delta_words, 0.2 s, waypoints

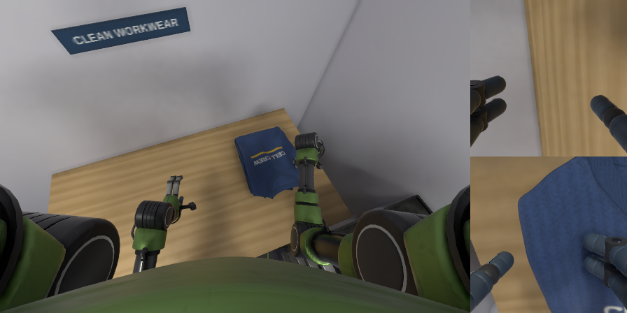R 342 822 398, 0 100 0, -96 0 -29, 65, tips 0 -42 145, 12 40 147, -12 41 147. L -218 698 225, -3 61 79, 2 79 -61, 79, tips 0 49 146, 12 -47 146, -12 -47 147. Base. Head 0 62. Camera 920, 0 88 47, 100 0 0

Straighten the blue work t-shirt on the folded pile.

R down 7 away 1 open 1t500500500i500500500m500501500 L open 1t500500500i500500500m500500500 B500500500 E500500
